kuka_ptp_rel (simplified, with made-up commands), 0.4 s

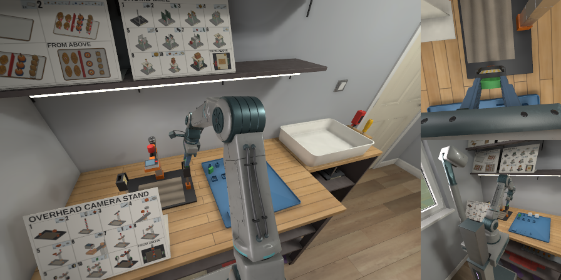R joints 9 33 13 93 9 54 -91, 605 62 216, 1 25 -97, 100 -4 0, 32. Torso joints 609. Base. Camera 7 124 775, 77 -24 -59, -30 -96 0

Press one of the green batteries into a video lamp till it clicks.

PTP_REL {A1 0.03, A2 0.81, A3 0.02, A4 0.43, A5 -0.07, A6 -1.19, A7 -0.23}
GRIP(0.4)
